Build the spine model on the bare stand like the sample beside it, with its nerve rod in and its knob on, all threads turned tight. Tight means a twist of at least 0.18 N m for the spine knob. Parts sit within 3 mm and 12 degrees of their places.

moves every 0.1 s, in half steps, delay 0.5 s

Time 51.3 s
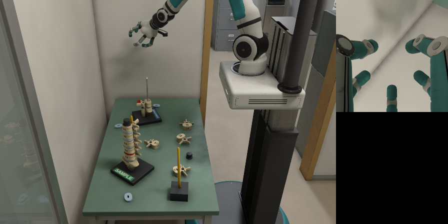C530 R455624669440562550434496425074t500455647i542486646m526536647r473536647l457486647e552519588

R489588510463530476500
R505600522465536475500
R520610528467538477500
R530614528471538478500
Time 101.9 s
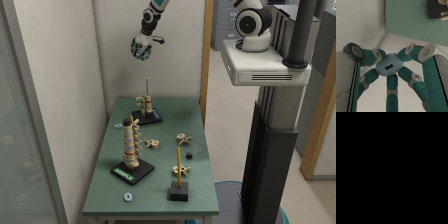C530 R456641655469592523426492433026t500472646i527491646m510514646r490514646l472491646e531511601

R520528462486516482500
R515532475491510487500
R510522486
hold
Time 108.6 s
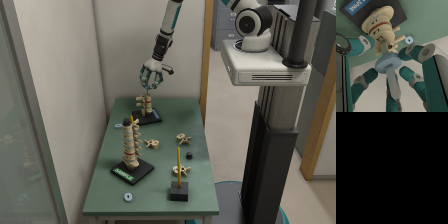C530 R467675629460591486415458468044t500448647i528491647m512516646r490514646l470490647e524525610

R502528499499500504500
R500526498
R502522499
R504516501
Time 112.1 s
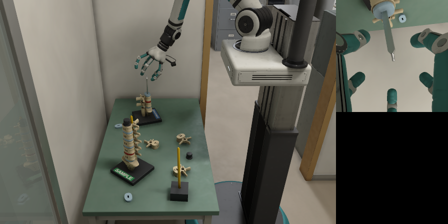C530 R465655631444581485436446445098t500439647i552483647m532544646r468544647l448483647e534515610

R491382463535472509500
R494384457537472509500
R499384454538472512500
R505388450538472512500
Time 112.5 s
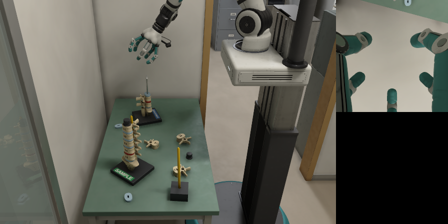C530 R459629626442581492453459422095t500443647i552483647m532544646r468544647l448483647e544499594

R509392442538472512500
R513400435540470512500
R517420420545464510500
R518448407544460505500
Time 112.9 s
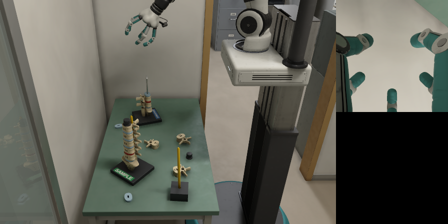C530 R457603618437578502474481405094t500445647i552483647m532544646r468544647l448483647e560489577

R513504408534462496500
R507558415522466487500
R506592429513472481500
R508604444508480477500
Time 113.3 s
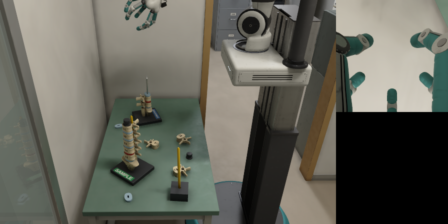C530 R459580605429570510497511401094t500445647i552483647m532544646r468544647l448483647e581485564

R514608454506484477500
R516610461504486478500
R523612467504490478500
R525614473505492481500
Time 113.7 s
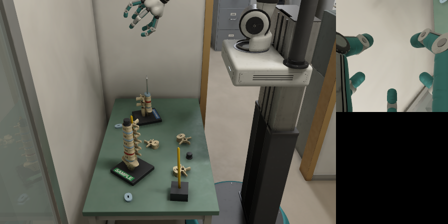C530 R462585585430571507524533409094t500445647i552483647m532544646r468544647l448483647e590486561

R528612480506492483500
R528610487509494488500
R527612499512496495500
R530614510513496499500
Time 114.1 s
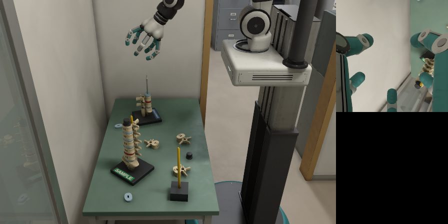C530 R465609575443582503540531414094t500445647i552483647m532544646r468544647l448483647e574486564

R537614516509496496500
R547610518506494491500
R558602515503494482500
R570596510498494475500
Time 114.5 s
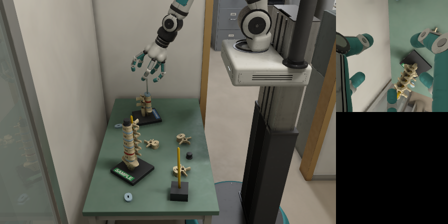C530 R471635571452588506548532418094t500445647i552483647m532544646r468544647l448483647e553490565

R577592505495494470500
R580586502494494467500
R578578501494494467500
R574568500495496470500
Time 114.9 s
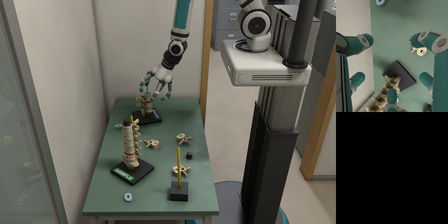C530 R479660574457590510553534422094t500445647i552483647m532544646r468544647l448483647e529502566

R566558500494496474500
R558552498495496478500
R544546499496498483500
R530538497497498489500
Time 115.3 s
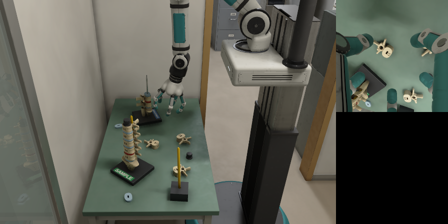C530 R496680574478597505562518424094t500445647i552483647m532544646r468544647l448483647e515516571

R515522500
R508506500500500498500
hold
hold
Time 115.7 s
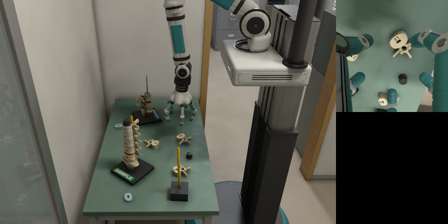C530 R510693574496600501567503426094t500445647i552483647m532544646r468544647l448483647e506528574

hold
hold
R500500502
R499500504
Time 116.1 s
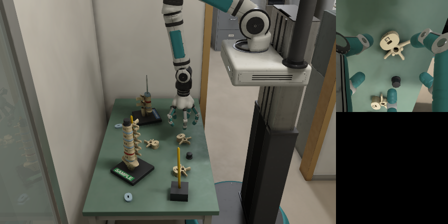C530 R513698573500600500567500426094t500445647i552483647m532544646r468544647l448483647e503534575

hold
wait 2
R503514503
R503534503
R501550502
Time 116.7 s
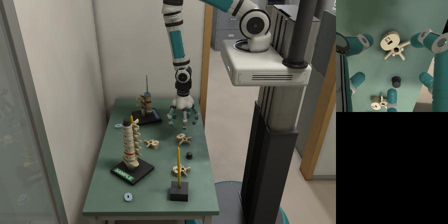C530 R513698574500600500567500426094t500445647i552483647m532544646r468544647l448483647e503534575

R501558502
R501560502
R501558502
R502548500
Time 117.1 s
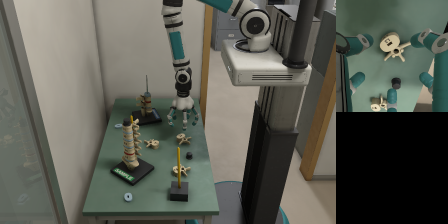C530 R513700574500600500567500426094t500445647i552483647m532544646r468544647l448483647e503535576

R502538500
R502526500500502502500
R502518500
R501512502
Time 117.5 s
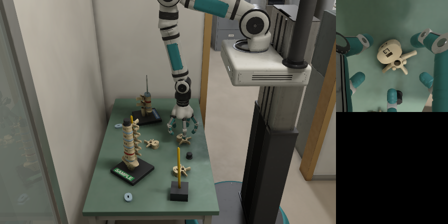C530 R513713574500600500567500426094t500445647i552483647m532544646r468544647l448483647e498548577

R502508500
R502504500
hold
hold
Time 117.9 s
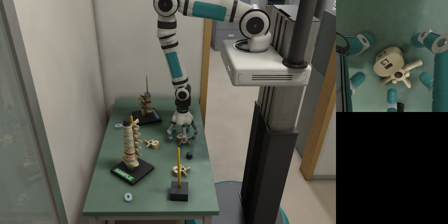C530 R513720574500600500567500425094t500445647i552483647m532544646r468544647l448483647e495557577

hold
Ri489504501l511504501
Rl510503501
Ri489503501l511503501
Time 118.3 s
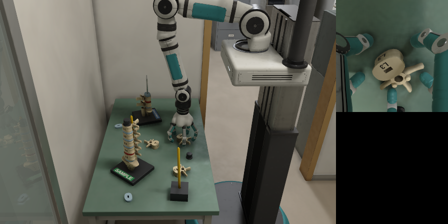C530 R513723574500600500566500425094t500445647i552483647m532544646r468544647l448483647e495560577

Ri489504500l511504500
Ri488504499l512504499
Ri488504499l512504499
Ri491503499l509503499
hold
Ri493502498l506502498
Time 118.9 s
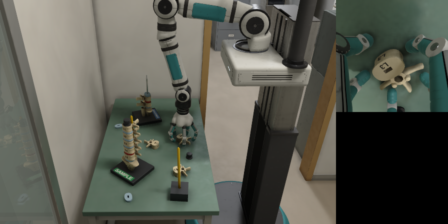C530 R513723574500600500566500425094t500445647i541487648m532544646r468544647l458486648e495560577

Ri490502497l509502497
Ri488502496l512503496
Ri486502495l515502495
R502496500i484501493l516502494
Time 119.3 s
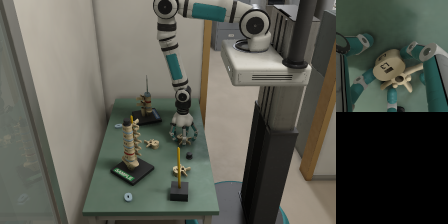C530 R513723574500600500566500425094t500445647i531491648m532544646r468544647l469490648e495560577

R502482500i483501493l517500494
R500466502
R493452502499502504500
R487442503500508508500
R476436506501516519500
R465434509501524527500
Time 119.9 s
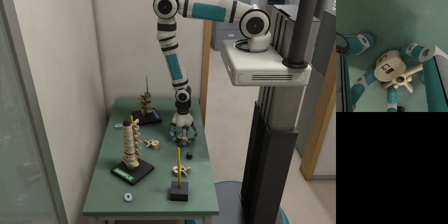C530 R513723574500600500566500425094t500445647i530492647m532544646r468544647l470492647e495560577

R454426511500532533500
R445416513499536537500
R440406516494538538500
R435402518491540537500
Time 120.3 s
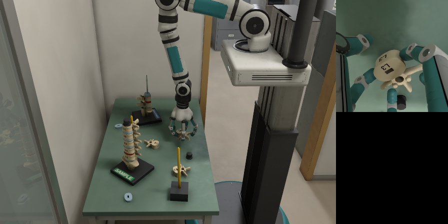C530 R511713574497600500564502424094t500445647i529492647m532544646r468544647l470491648e497550577

R432404522488542532500
R429406525487542528500
R428406531484542523500
R428406533483540518500
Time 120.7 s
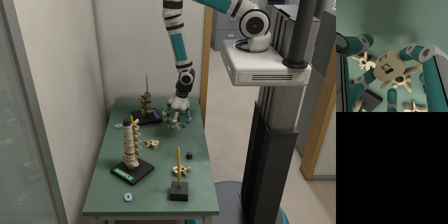C530 R502699576477597503547514413094t500445647i529492647m532544646r468544647l470491648e503535577

R428406537482540514500
R434406541481540510500
R439404546480540507500
R446404550479542503500
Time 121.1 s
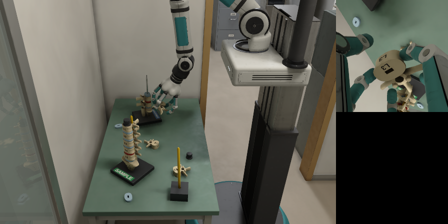C530 R487678581455589507514515402094t500445647i529492647m532544646r468544647l470491648e513519577

R459412556480540499500
R471422557482538497500
R482436555485534496500
R492458546487526493500
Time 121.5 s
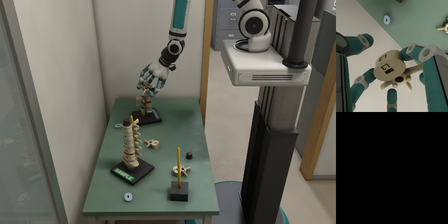C530 R469655590447584512478500402094t500445647i529492647m532544646r468544647l470491648e528504576

R498474539489520493500
R501478537489518493500
R503478538489518493500
R506482543488522489500
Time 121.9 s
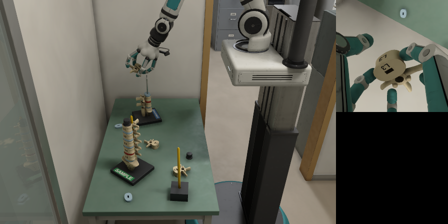C530 R459636601451586515450486415094t500445647i529492647m532544646r468544647l470491648e542496576

R512490557483530479500
R517498562478536472500
R519508554479536470500
R518516544483532471500
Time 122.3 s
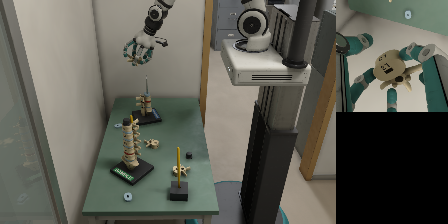C530 R458629609457589515436482425094t500445647i529492647m532544646r468544647l470491648e545494577

R519524532486528474500
R517528523489522479500
R513534514494514484500
R508532508496508491500
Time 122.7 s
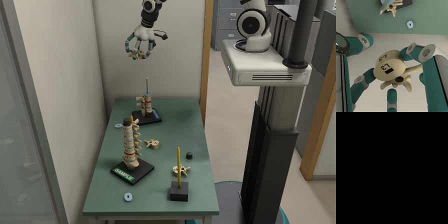C530 R460627621474596510418484445094t500445647i529492647m532544646r468544647l470490648e543496582

R505520503499504496500
hold
hold
hold
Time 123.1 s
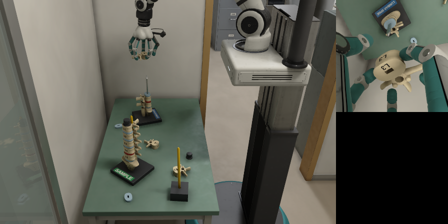C530 R464631628493600503407495463094t500445647i529492647m532544646r468544647l470490648e535503589

hold
R502498499
hold
R502498499
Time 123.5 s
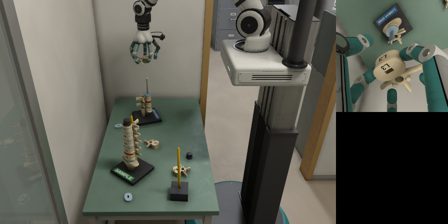C530 R466637630500600501405500469094t500445647i529492647m532544646r468544647l470490648e532506592

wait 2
R502510499499500504500
R502524499499498506500
R504534499499498504500
R504538499499498504500
R502538499
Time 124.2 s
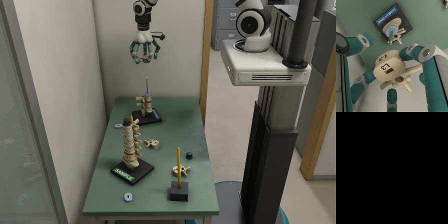C530 R466637629500600501405500468094t500445647i529492647m532544646r468544647l470490648e532506592

R502536499
R502530499
R502526499
R502522500
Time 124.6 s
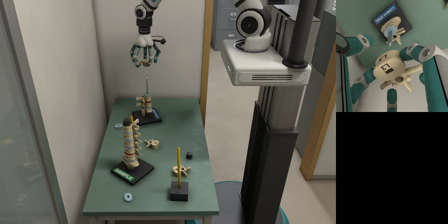C530 R466643629497600500405497468094t500445647i529492647m532544646r468544647l470490648e530508593

R502518500
R502512500
R502510499
R502508499
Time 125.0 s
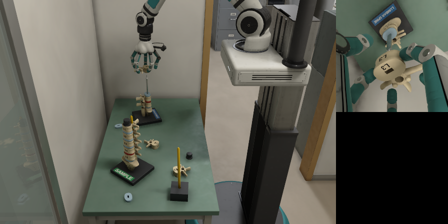C530 R466651629496600500406496467094t500445647i529492647m532544646r468544647l470490648e527511595

R502506499
R502506500
R502506500
hold
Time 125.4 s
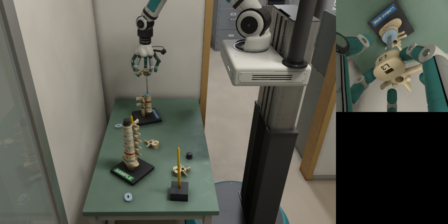C530 R466655629496600500406496467094t500445647i529492647m532544646r468544647l470490648e525514596

hold
hold
R504506499501500502500
R504512499
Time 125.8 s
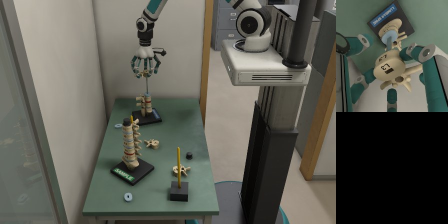C530 R466657629496600500406496467094t500445647i529492647m532544646r468544647l470490648e524515597

R502514500
R502514500
R502516500
R502518499
R502518499
